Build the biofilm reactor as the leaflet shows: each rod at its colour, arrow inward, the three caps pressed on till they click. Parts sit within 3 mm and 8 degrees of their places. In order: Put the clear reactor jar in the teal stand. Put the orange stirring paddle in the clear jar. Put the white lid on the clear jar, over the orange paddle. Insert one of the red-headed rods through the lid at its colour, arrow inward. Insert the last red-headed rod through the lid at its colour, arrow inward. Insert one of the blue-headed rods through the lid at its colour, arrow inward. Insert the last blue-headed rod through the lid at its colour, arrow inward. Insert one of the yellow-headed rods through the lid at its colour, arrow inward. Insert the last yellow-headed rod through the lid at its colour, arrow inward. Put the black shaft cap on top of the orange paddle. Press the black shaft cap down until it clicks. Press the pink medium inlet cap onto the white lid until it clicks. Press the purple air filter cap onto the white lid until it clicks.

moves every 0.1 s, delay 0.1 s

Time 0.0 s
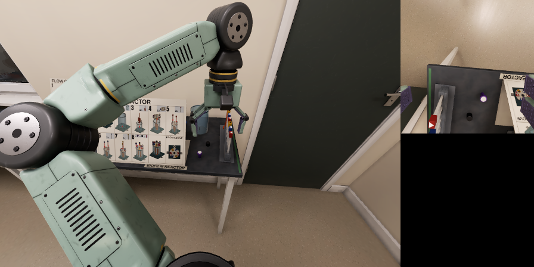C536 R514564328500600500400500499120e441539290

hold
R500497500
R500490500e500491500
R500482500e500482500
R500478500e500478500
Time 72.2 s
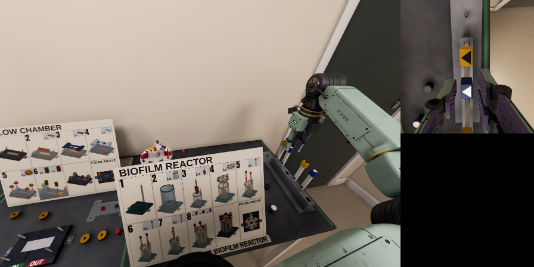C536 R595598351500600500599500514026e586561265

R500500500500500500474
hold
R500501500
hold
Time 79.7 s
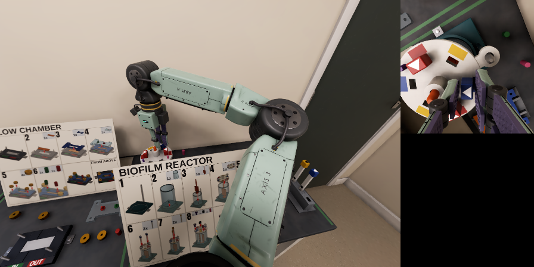C536 R462589345500600499532501595019e544547312

R514488501500503499500
R529492502500506500500
R544495503500510500507
R557498504500512500500
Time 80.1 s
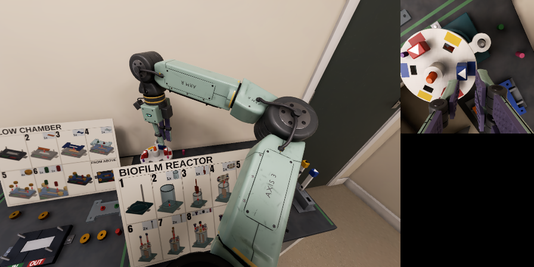C536 R469584346500600500536500593019e548545308

R562500504500514500500
R566502505499515500500
R567503504499515499500
R566503503500514499500
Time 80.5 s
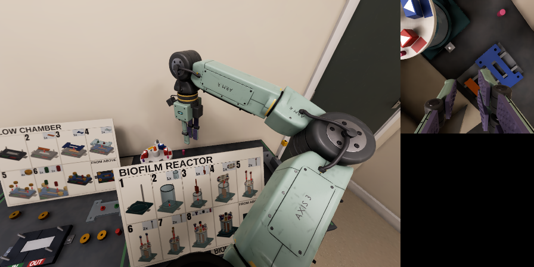C536 R495583348499600500554501584026e564548295

R566503501500515499500
R568503497500515499500
R568503493500515499500
R567503489500515499500
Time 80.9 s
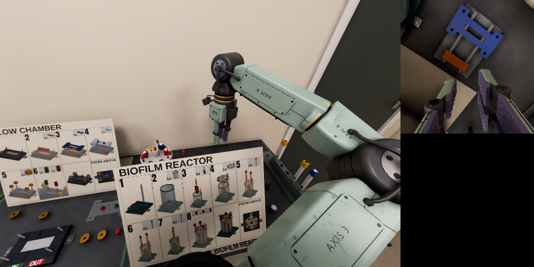C536 R523585348500600499571501570026e576552280

R565503485500515500500e515497456
R564503481500515500500e511492453
R562502478500515499500e510499457
R561503475500515499500e509506462
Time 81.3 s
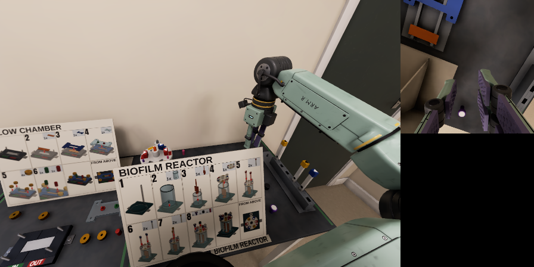C536 R552586342499600500585501553026e583552262

R562504474500515499500e507507463
R561503472500515499500
R559503473500514499500
R552503476500513500500
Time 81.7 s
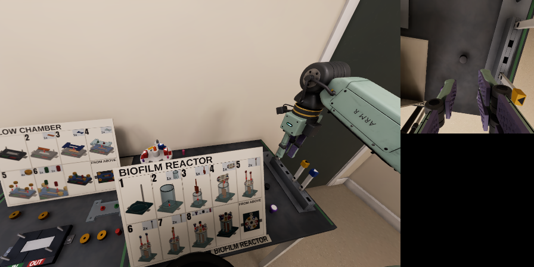C536 R578587331500600500595500532026e587555246

R544502481500511500500e496490480
R531501487499507499500e494486486
R518500492499504499500e497493493
R508501497500502499500
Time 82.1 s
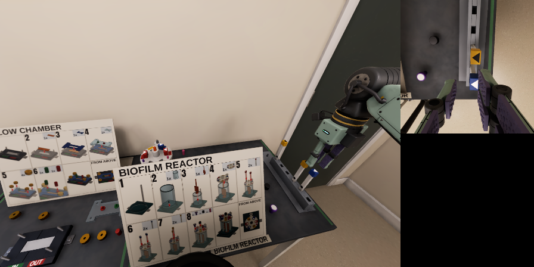C536 R597588322500600500599501517026e586553237

hold
hold
hold
R500504500
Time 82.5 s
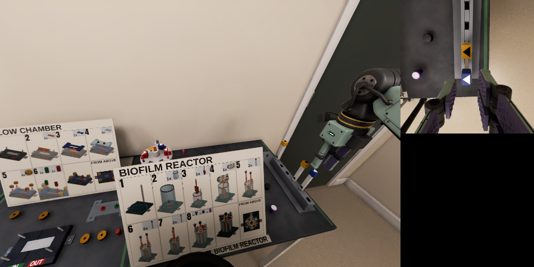C536 R600589321500600500599500515026e586553236

R500510500
R500516500
R499518500
R499515500
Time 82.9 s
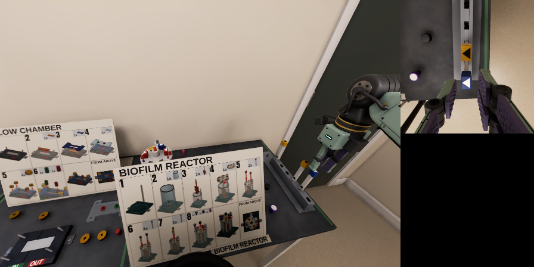C536 R600593321500600500599500515026e586555235

R500510500
R500505500
R500502500
hold
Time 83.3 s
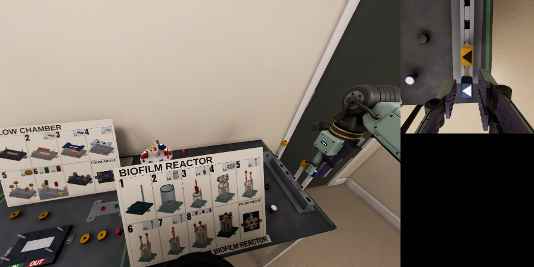C536 R599597321500600500599500515026e587557234

R500500500500500500474
R500500500
hold
hold
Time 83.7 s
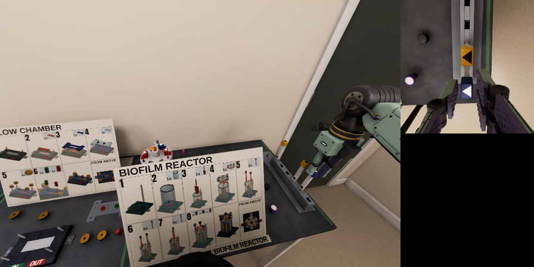C536 R599598321500600500599500515019e587557234

hold
hold
hold
hold
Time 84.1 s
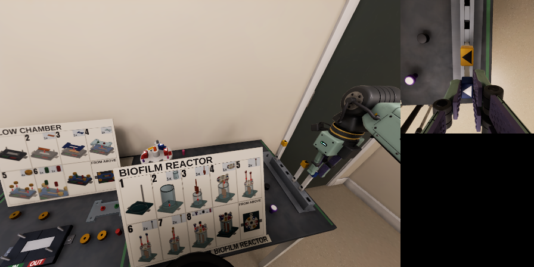C536 R599598321500600500599500515013e587557234

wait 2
R500494500
R500485500
R500475500
R500469500
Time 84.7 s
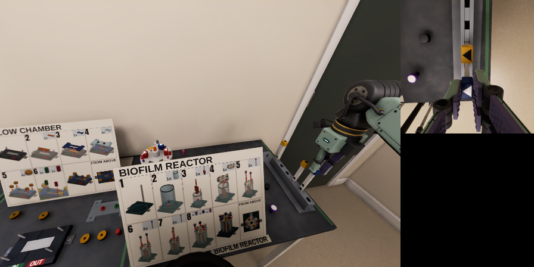C536 R599593321500600500599500515013e587556235

R497471502500498500500
R494478503500495500500
R486481508500487500500
R477482513500478500500
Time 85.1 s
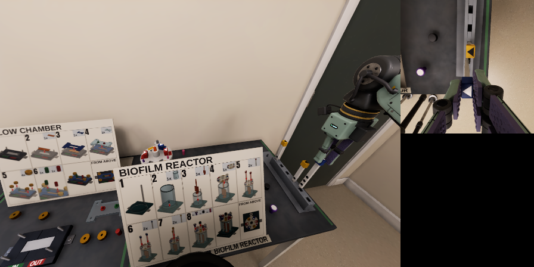C536 R598582322500600500598500521013e585551237

R468483518500470500500
R461483520500465500500e501502527
R458484522499463500500
R458486522500462501500
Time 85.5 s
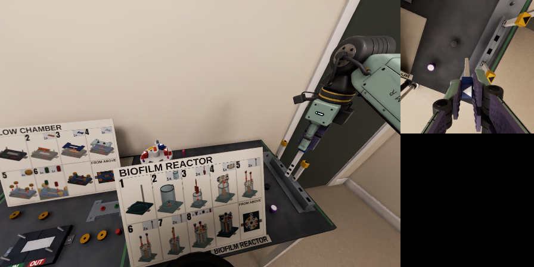C536 R583574330501600500578499562013e584549246

R458487521500461501500e494494527
R459488518500462500500e492493526
R458489516500461500500e493496526
R456489513500461501500e493498526
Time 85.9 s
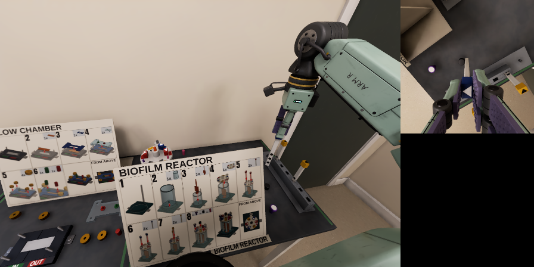C536 R565569338501600500532500595013e582547258

R457490509500462501500e492495522
R457490505500462500500e491493518
R456490501500461500500e491493515
R455491498500461501500e490492515
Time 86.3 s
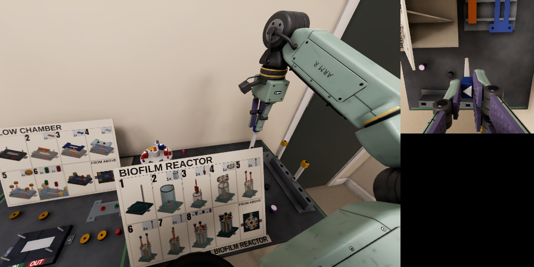C536 R546564342500600500475500597013e578546267

R456492495500462501500e491493514
R455492492500461500500e491494515
R455492488500461500500e490494514
R454493485499461501500e489495515
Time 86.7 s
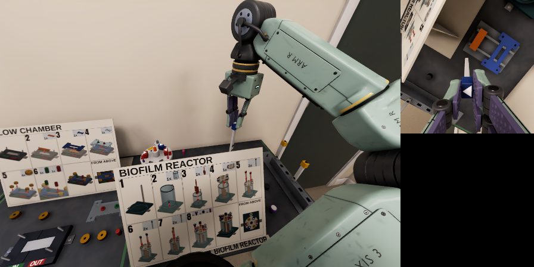C536 R527561339501600500426500567013e574543274

R455493485499462501500e489495516
R454493484500461501500e487495519
R454493484500462500500e485495520
R454494484500462500500e483495522
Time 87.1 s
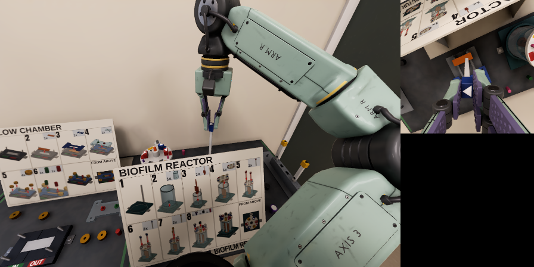C536 R507558332500600500401500515013e569540280

R455494485500462501500e480495524
R454495485499462501500e478496525
R454495486499462500500e474497528
R453496486500461500500e471497529
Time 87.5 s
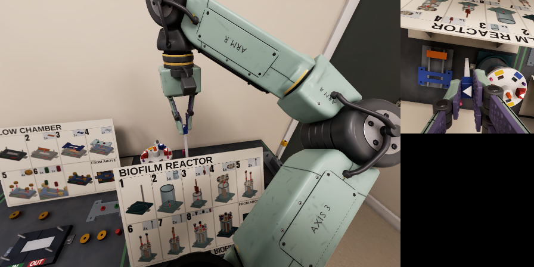C536 R487555325500600500409500459013e561538290

R454497487500462501500e469498528
R454498488500463501500e467499527
R460499491500468501500e469500523
R467500492500473500500e473499518
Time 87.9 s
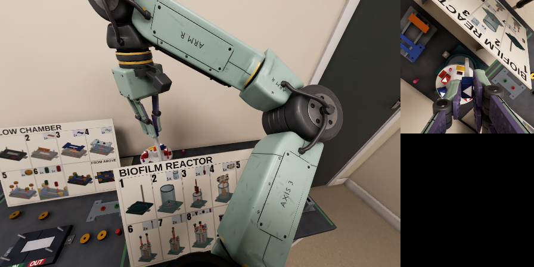C536 R468554320500600500444500417013e547537302

R478500494500481500500e481500512
R487499497500489501500e489500506
R494500499500495501500
hold
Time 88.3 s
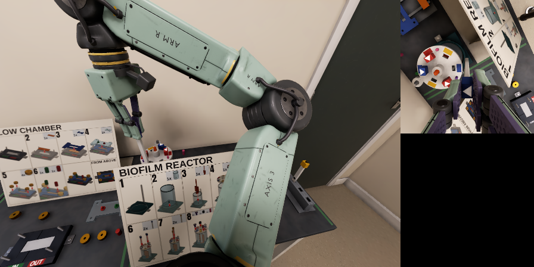C536 R459554317500600500466500406013e538536308

R500500500
hold
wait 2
R499500504
R499500510
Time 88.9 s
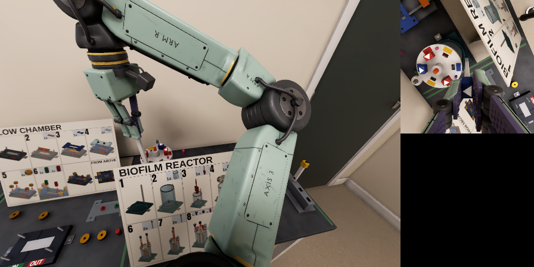C536 R459554318500600500466500406013e538536308

R498500518500499500500e496500502
R497501523e495499502
R498500519e496499502
R499501513e498500501
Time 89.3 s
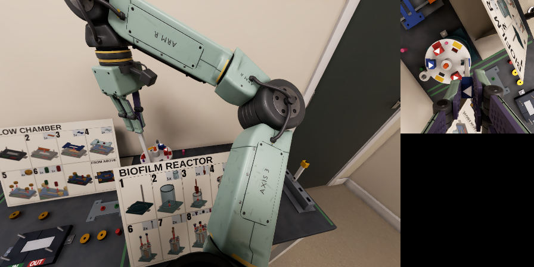C536 R458554325500600499467499406013e536536309

R499503506
R499507502500499500500
R500508500
R500507500
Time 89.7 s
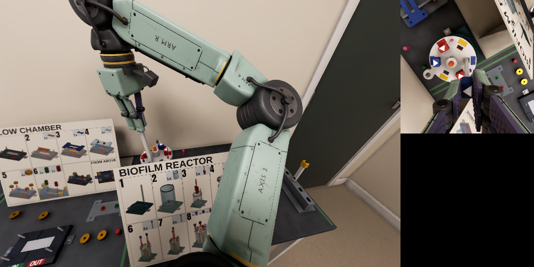C536 R458556328500600500468500405013e535537310

R500505500
R500502500501500500500
hold
hold
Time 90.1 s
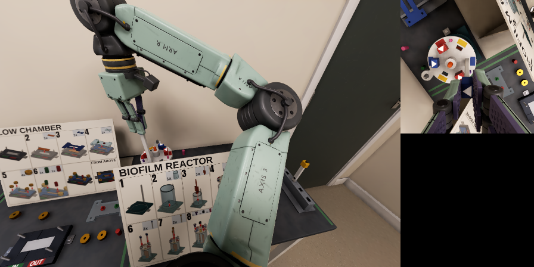C536 R458558327500600500468500405013e536538310

R500506500
R500513500
R500523501
R500532501e510513503
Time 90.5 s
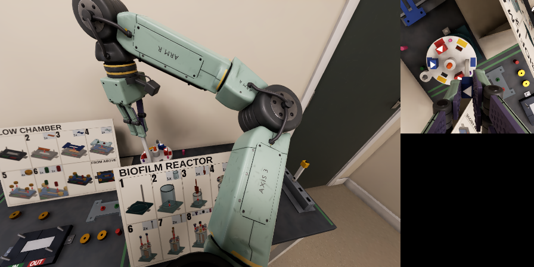C536 R457561328500600500468500405013e537539311

R500541501e512517504
R501546500e512520505
R501545500
R500537500
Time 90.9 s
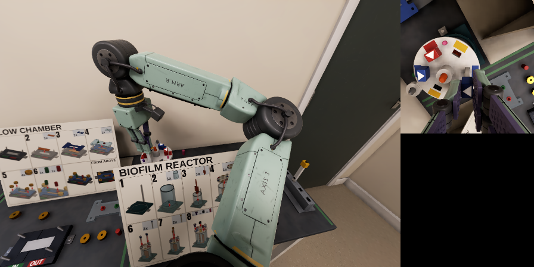C536 R458579328500600500468500405013e541547313

R500526500
R500515500500500500510
R500507500500500500506
hold
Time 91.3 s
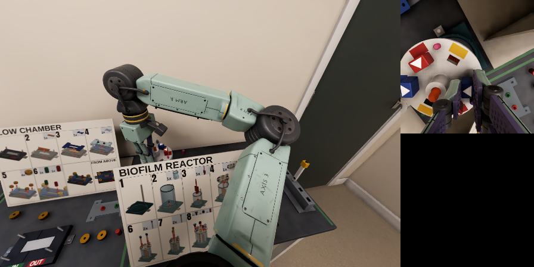C536 R458589328500600500468500405015e544553315

hold
hold
hold
R500494500500502500500
R500486500500504500500
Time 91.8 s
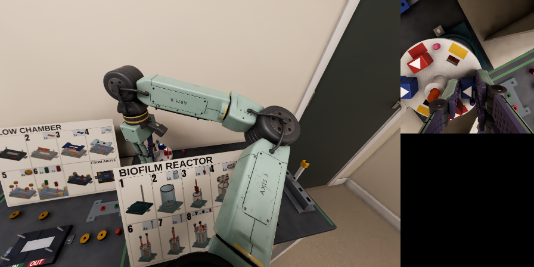C536 R458589328500600500468500405019e544553315

R500478500500506500500
R501473500500509500500
R506476501500512500500e502482489
R513482503500516500500
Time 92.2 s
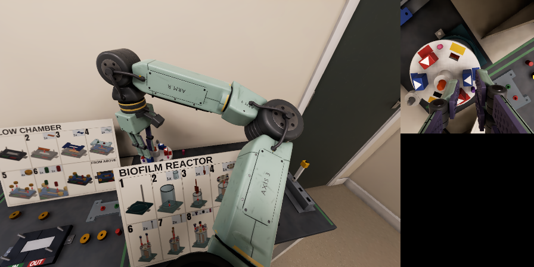C536 R458580328500600500457500410019e543548313

R524488506500524500500
R534492510500532500500
R541496511500536500500
R543500512500538500507e529492469
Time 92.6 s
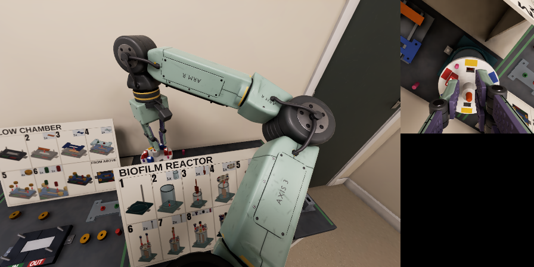C536 R469575331500600500426500433019e550543305

R545503512500539500500e528492467
R546504512499539500500e525494467
R546505512499538500500e523507477
R546505513500539500500e522511480
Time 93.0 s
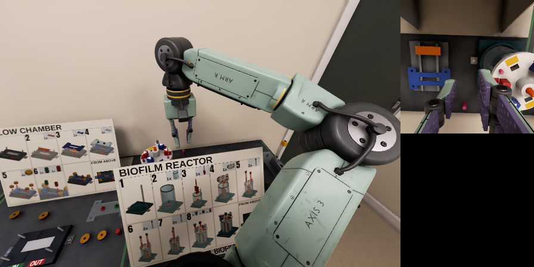C536 R489576336499600500401499484026e562540292

R547506512500539500500
R548506510500539499500
R547506509500539499500
R547505508500539499500
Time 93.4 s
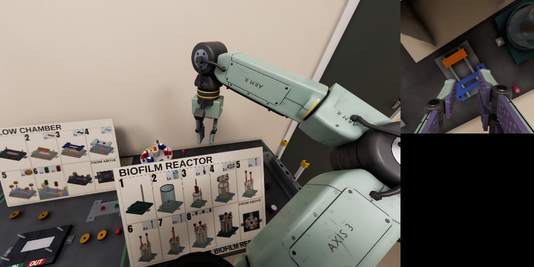C536 R509578341499600500409499541026e570543282

R547505505500539500500e514507479
R547505502500540500500e514509479
R547506501500539500500e512507479
R546506499500538499500e512510481
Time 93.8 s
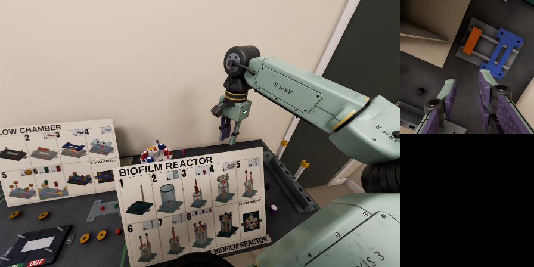C536 R529581343499600500447499585026e576544271

R547506497500539499500e511508479
R547506495500539499500e509506478
R546505492500539500500e507503478
R547505491500540500500e508506478
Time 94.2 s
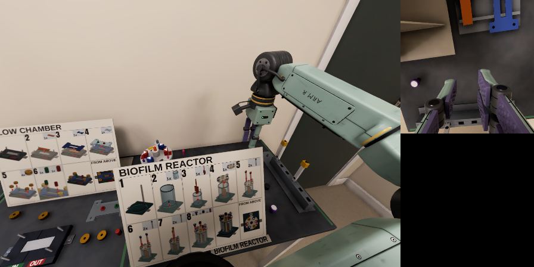C536 R549583342500600500502500600026e581548262

R546505490500538500500e506505479
R547506489499539499500
R547506489499539499500e503502481
R546505490500538499500e503503484
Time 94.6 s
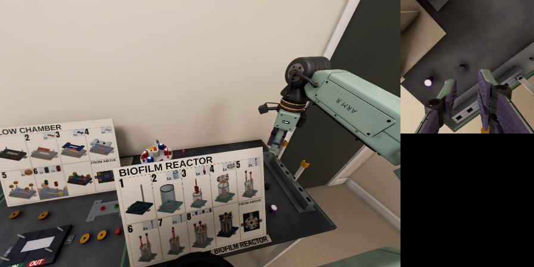C536 R569586337500600500557500582026e584549253

R548506489500539500500
R546505489500538500500
R538504491500533499500
R532504493500527499500e502504495
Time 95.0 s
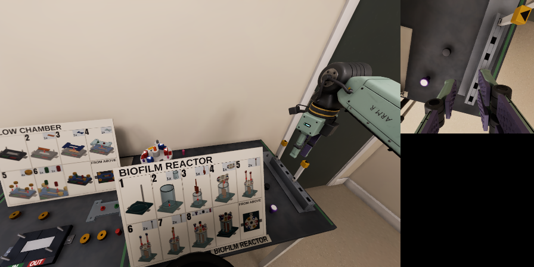C536 R589588333499600500592501539026e585550246

R522503495500518499500e503506498
R514502497500511499500
R506500499500505500500
hold
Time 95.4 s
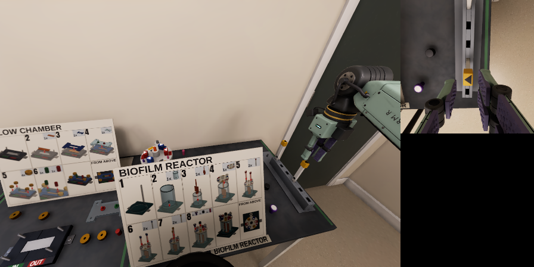C536 R598589331500600500599500515026e585552245

hold
R500500500500500499500
R500500500
hold
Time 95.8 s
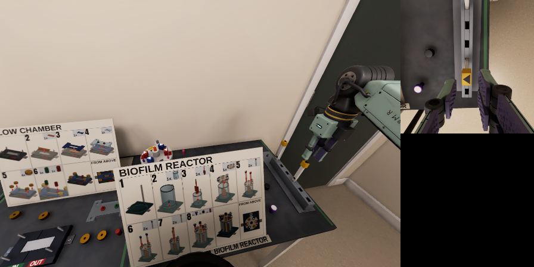C536 R598589331500600500599500515026e585552245

R500501500
R500505500
R500509500
R500515500
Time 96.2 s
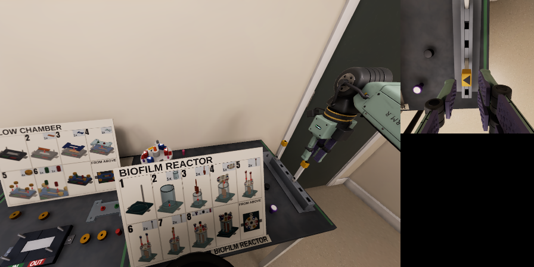C536 R598591331500600500599500515026e585552245

R500519500500501500500
R500516500
R499510500
R499504500
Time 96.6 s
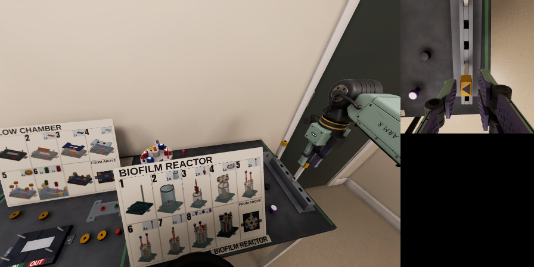C536 R598597331500600500599500514026e587555244

hold
hold
R500500500500500500474
hold
R500501500
